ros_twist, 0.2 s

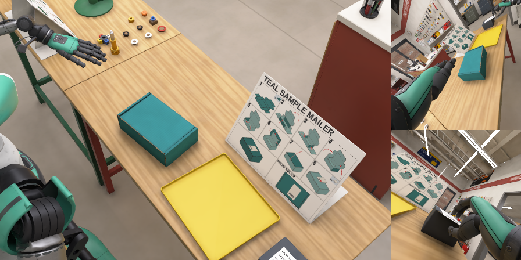R 412 -645 899, 84 -8 -54, 53 -6 84, 31, tips 15 24 124, 24 70 126, 6 70 125, -10 40 66, -21 39 60. L 459 272 1036, 15 -21 -97, -57 78 -26, 29, tips 55 -104 74, 26 -143 97, 4 -153 102, -18 -145 98, -40 -123 85. Base. Camera 20 -780 2048, 43 44 -79, 72 -69 0

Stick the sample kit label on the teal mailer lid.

right_twist: {linear: {x: 0.023, y: -0.001, z: -0.001}, angular: {x: 0.00, y: 0.00, z: 0.00}}
right_gripper: {position: 0.021}
right_thumb: {thumb_x: 0.000, thumb_y: 0.013, thumb_z: 0.000}
right_index: {index_x: 0.000, index_y: -0.015, index_z: 0.000}
right_middle: {middle_x: 0.000, middle_y: -0.013, middle_z: 0.000}
right_ring: {ring_x: 0.000, ring_y: 0.000, ring_z: 0.000}
right_little: {little_x: 0.000, little_y: 0.000, little_z: 0.000}
left_twist: {linear: {x: 0.000, y: 0.000, z: 0.000}, angular: {x: 0.00, y: 0.00, z: 0.00}}
left_gripper: {position: 0.029}
left_thumb: {thumb_x: 0.000, thumb_y: 0.000, thumb_z: 0.000}
left_index: {index_x: 0.000, index_y: 0.000, index_z: 0.000}
left_middle: {middle_x: 0.000, middle_y: 0.000, middle_z: 0.000}
left_ring: {ring_x: 0.000, ring_y: 0.000, ring_z: 0.000}
left_little: {little_x: 0.000, little_y: 0.000, little_z: 0.000}
cmd_vel: {linear: {x: 0.000, y: 0.000}, angular: {z: 0.00}}
